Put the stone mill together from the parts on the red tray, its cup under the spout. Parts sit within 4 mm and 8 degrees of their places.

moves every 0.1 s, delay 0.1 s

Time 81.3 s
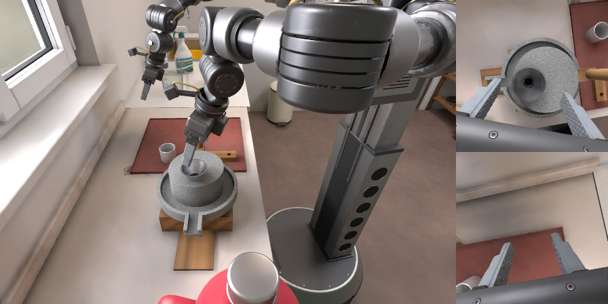C538 R417623498460591497494500600056e479532543 L478600382468594510532501595088e523521322

L480494556500495509500
L480496557500495509500
L482497555501495508500e477488561
L483499554501495509500e481488564
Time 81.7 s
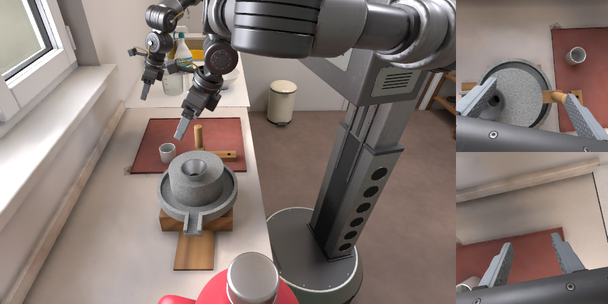C538 R416623498460591497494500600056e479532543 L470597404457590507524504597100e511517342

L482501554501495509500e485494563
L482506555501495509500e487507562
L481510554501494510500
L483519550502494511500
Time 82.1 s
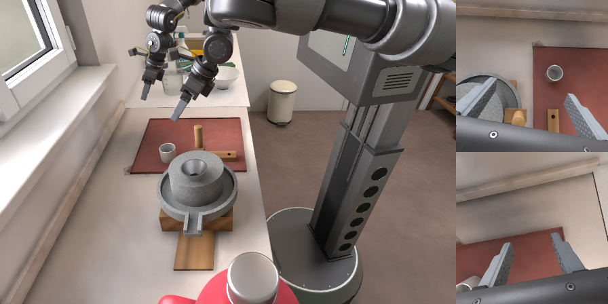C538 R417623498460591497494500600056e479532543 L463598426446584504516505599100e505514368

L485527545502494512500
L488538536502494512500
L491546526502495512500e500548537
R500500500 L494553514503495511500e501559519
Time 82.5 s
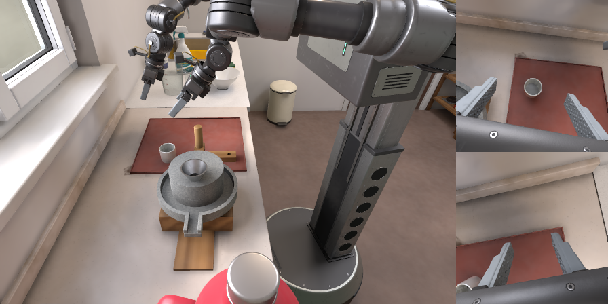C538 R417623498460591497494500600056e479532543 L457608444434575501506505600100e503526390

L496556505503496510500e504569503
L498558499502496509500e507572494
L499555496502496509500e511566491
L501546497502497507500e511550492
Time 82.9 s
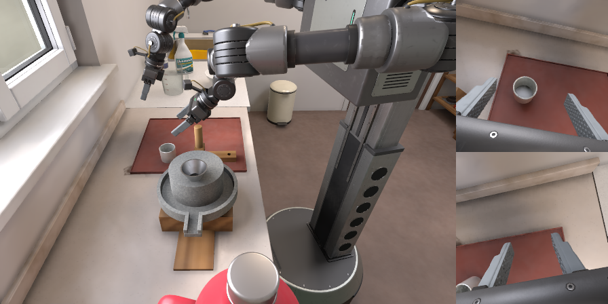C538 R417623498460591497494500600056e479532543 L454629449424565499500502600100e504551395

L501534497501498506500e509534494
L501519497
hold
L500501498
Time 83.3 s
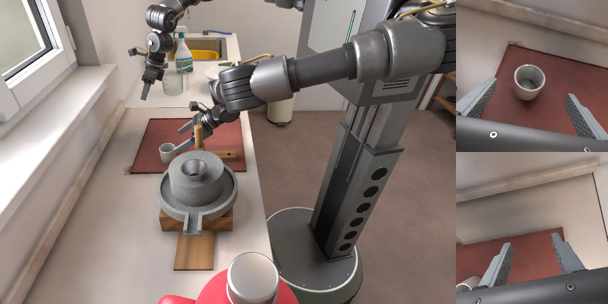C538 R417623498460591497494500600056e479532543 L455643448419559497496500600100e508566393

hold
hold
L495509499500500500490e502505499
L490518498500500500484e504511499
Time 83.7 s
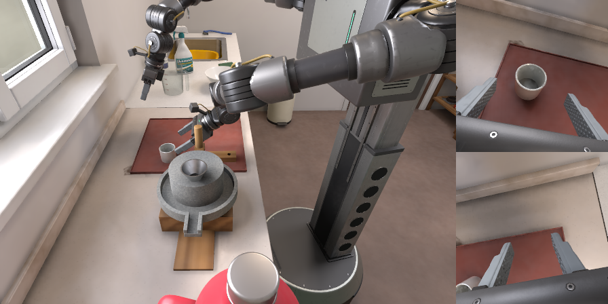C538 R417623498460591497494500600056e479532543 L454644448419559497496500600100e508566393

L486521497e505513500
L485519498500500500486e505512501
L483516498e505512502
L483514499e505512502
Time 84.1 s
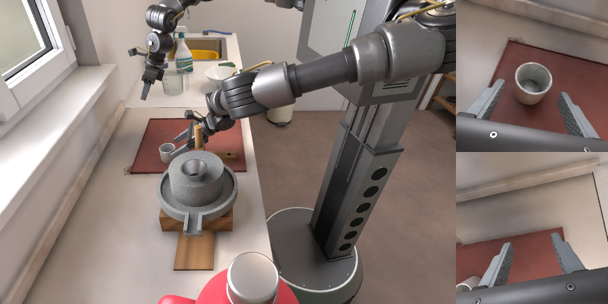C538 R417623498460591497494500600056e479532543 L449651447419559496496500600078e510571393

L484512500e506512502
L486510500e506511502
L492506499
L497502499
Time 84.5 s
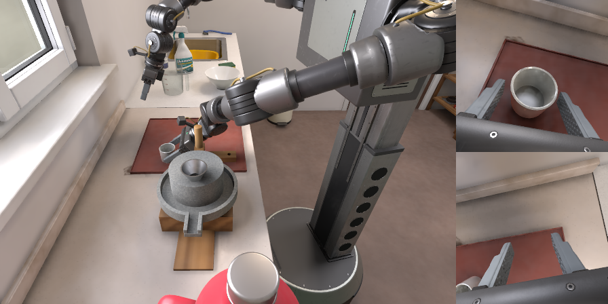C538 R417623498460591497494500600056e479532543 L443656447419559496496500600078e512576395

hold
L500500500501500500460
L500500500501500500460
L500500500500500500460
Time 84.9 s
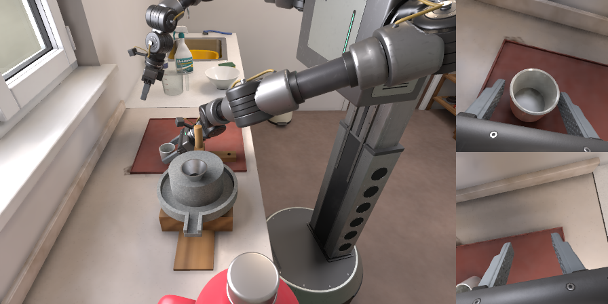C538 R417623498460591497494500600056e479532543 L442657447419559497496500600074e512576395

L501500500500500500460
L501500500500500500490
L500500499500500500490
L500500499500500500490
hold
L500500500
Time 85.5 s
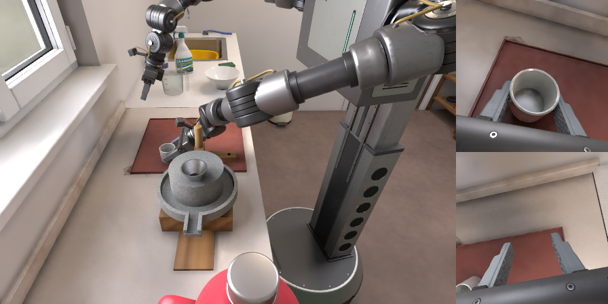C538 R417623498460591497494500600056e479532543 L442657446419559497496499600056e512576394

hold
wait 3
L501486500e497498489
L500470500e494492481
L499453499500501500500
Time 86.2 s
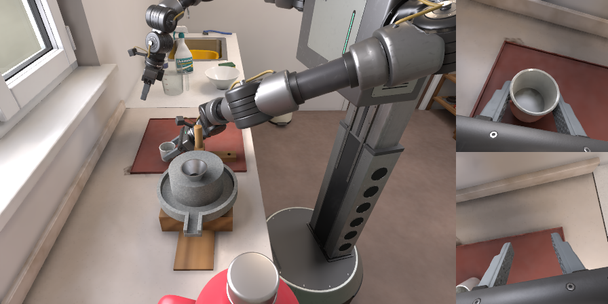C538 R417623498460591497494500600056e479532543 L442653447419559497496500600056e512576393

L500445500500502500500
L500441500500502500500
L500441500500502500500
L500441498499502500500
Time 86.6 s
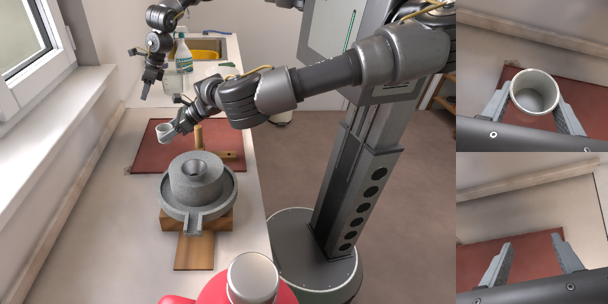C538 R417623498460591497494500600056e479532543 L442632447419559499499499600056e508569384

L502442493499502500500
L508448483500502499500
L513454471500502500500e502503477
L517463460500502500500e499495471
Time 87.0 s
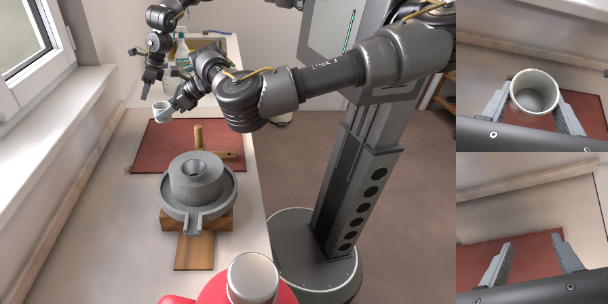C538 R417623498460591497494501600056e479532543 L444610442420560502502499600056e507566377

L519470455500503500500e493461465
L521479451e491442459
L522485447499502499500e498441453
L524491446e505451451
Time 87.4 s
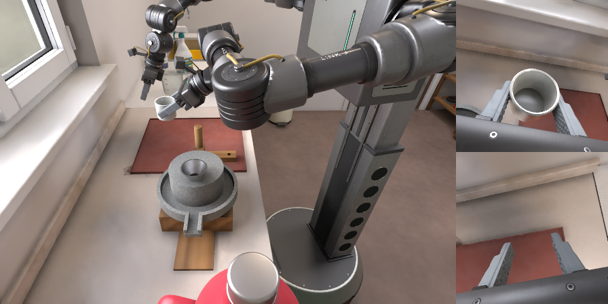C538 R417623498460591497494500600056e479532543 L452599424419559506506499600056e505554362

L524493445499502499500e512452449
L524496445500502499500e520464446
L525499445500502499500e527483439
L525501446500502499500
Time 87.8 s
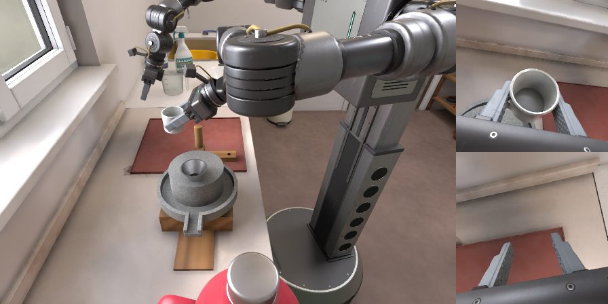C538 R417624498460591497494500600056e479532543 L462596403420559508509500600056e510537342

L524501446500502499500
L525505446500502499500
L525504447500502500500
L525507447500503500500
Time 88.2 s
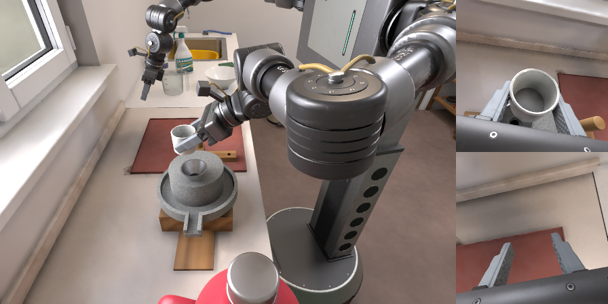C538 R417623498460591497494500600056e479532543 L471597381421560510512500599056e527540315

L525509448
L524513449501503501500
L523518451501503501500e584516468
L521525453500504501500e575509478
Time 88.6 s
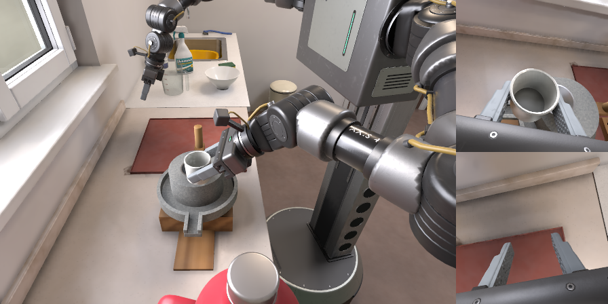C538 R417623498460591497494500600056e479532543 L481601361421560513515499599056e559551294

L519532458
L515543467500503501500
L510551478500503501500
L505556489500503501500
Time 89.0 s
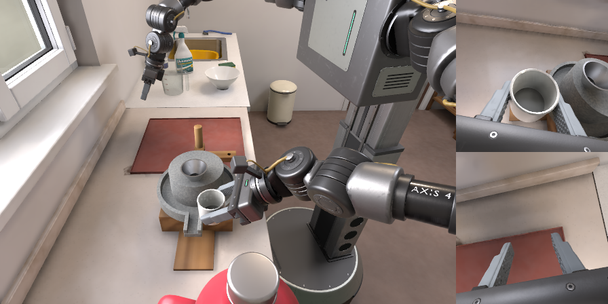C538 R417623498460591497494500600056e479532543 L488616345421560516519499598056e584554288

L502558496500502500500
L501559501500502500500
L501556502500502500500e489530512
L501546502e490525511
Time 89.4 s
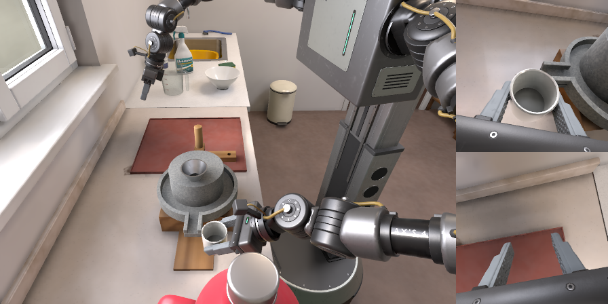C538 R417623498460591497494500600056e479532543 L489639343422559519523500597056e585565291

L501534502500501500500e492519509
L501520502
hold
hold
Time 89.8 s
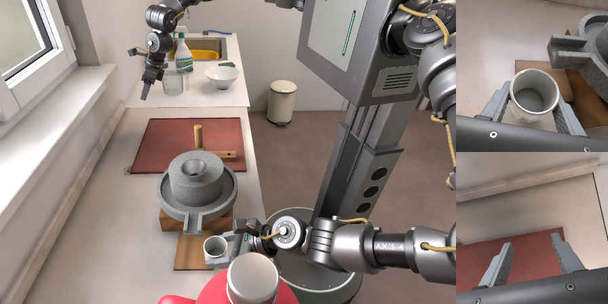C538 R417623498460591497494500600056e479532543 L489651344422559520524499597056e582573294

hold
L491506504500500501500
L482511507
L477511510
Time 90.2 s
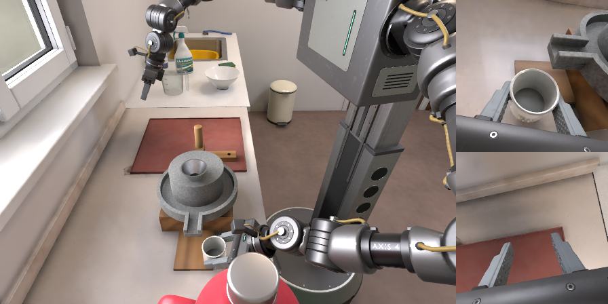C538 R417623498460591497494500600056e479532543 L487652345421558520524500597056e581574295

L477506509
L479503509
L480501508
L486502506
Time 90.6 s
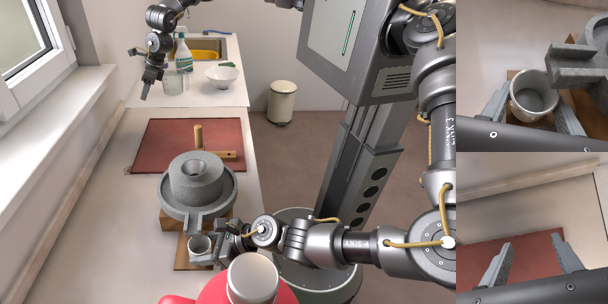C538 R417623498460591497494500600056e479532543 L478655348421558520524500597056e574579299

L492504504
L497504502
hold
hold
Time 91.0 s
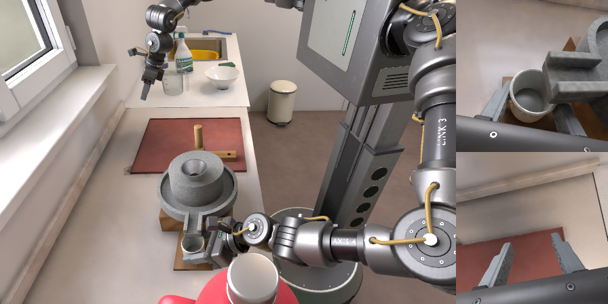C538 R417623498460591497494500600056e479532543 L475656350421558520524500597056e570581301

L501501500500501500516
hold
L501501500499500500500
hold
hold
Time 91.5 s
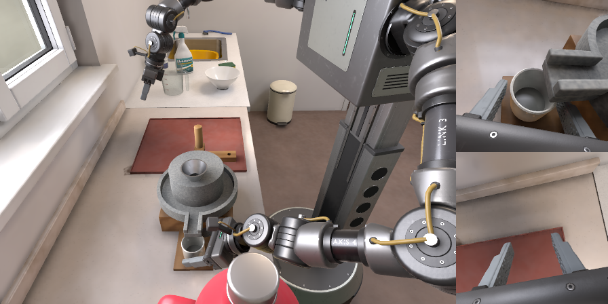C538 R417623498460591497494500600056e479532543 L475656350421558520525500597072e571581301

hold
L510491497
L521482494
L531475491
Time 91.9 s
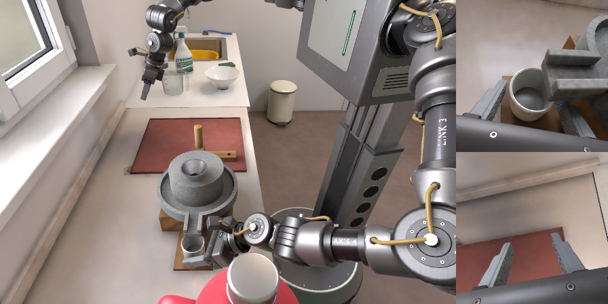C538 R417623498460591497494500600056e479532543 L476655350421558520524500597072e571580300

L534471492501500500515
L533464492
L529457493500500500530
L527453493
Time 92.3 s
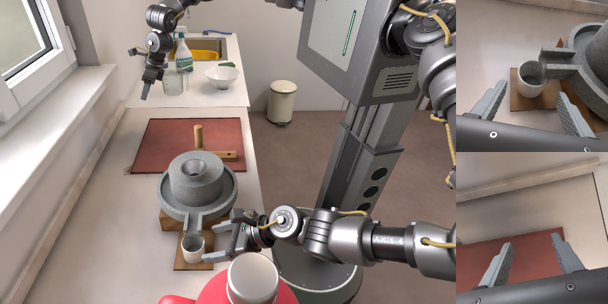C538 R417623498460591497494500600056e479532543 L489644346421558520524500597073e583571293

L525452493500501500523
L521460495
L516470496
L508485498
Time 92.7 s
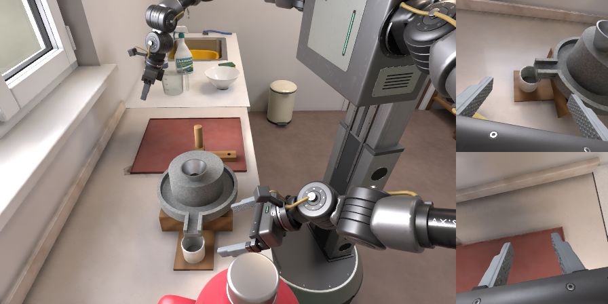C538 R417623498460591497494500600056e479532543 L499626343421559520524500597110e595557288

L502494499
hold
hold
hold
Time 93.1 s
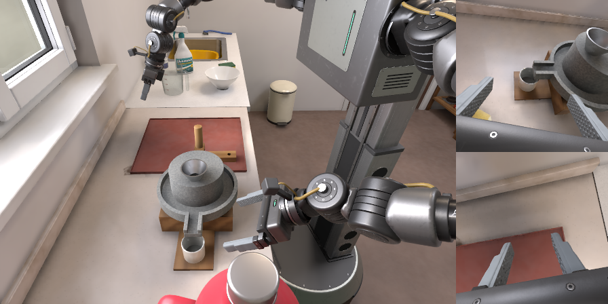C538 R417623498460591497494500600056e479532543 L501622343421559520525500597110e597554287

hold
hold
hold
hold
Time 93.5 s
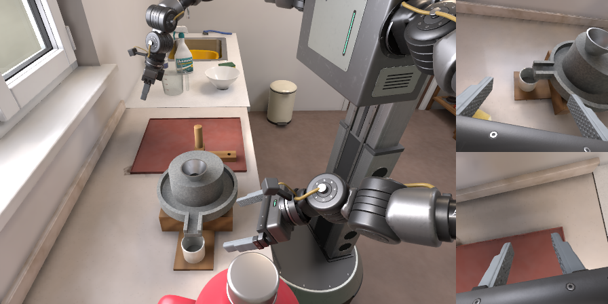C538 R417623498460591497494500600056e479532543 L501622343421559520525500597110e597554287

hold
hold
hold
hold
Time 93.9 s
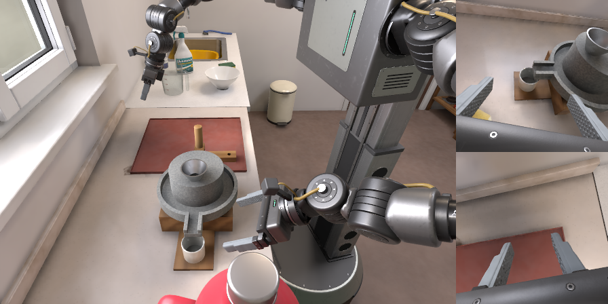C538 R417623498460591497494500600056e479532543 L501622343421559520525500597110e597554287

hold
hold
hold
hold
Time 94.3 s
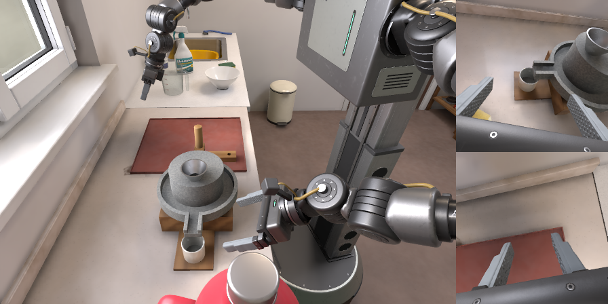C538 R417623498460591497494500600056e479532543 L501622343421559520525500597110e597554287

done
